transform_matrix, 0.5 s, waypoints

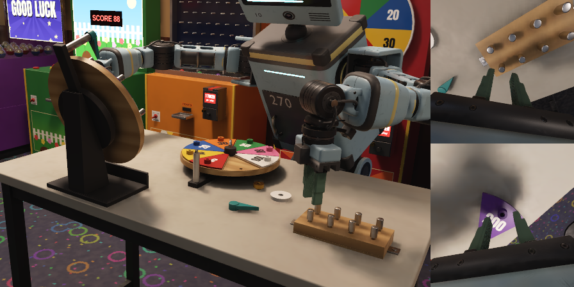R 624 -443 888, 0 0 -100, 93 -36 1, 40. L 558 428 928, 0 0 -100, 43 90 0, 30. Base. Camera 1312 956 1304, -64 -71 -29, -75 66 3
right matrix: 0.364 0.931 0.004 0.624 0.931 -0.364 -0.005 -0.443 -0.003 0.006 -1.000 0.888; gripper: 0.040
left matrix: -0.905 0.426 0.001 0.558 0.426 0.905 -0.001 0.428 -0.001 -0.001 -1.000 0.928; gripper: 0.030
base: 0.000 0.000 0.000

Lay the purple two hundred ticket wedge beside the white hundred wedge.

right matrix: 0.363 0.932 0.006 0.624 0.932 -0.363 -0.004 -0.443 -0.002 0.007 -1.000 0.860; gripper: 0.000
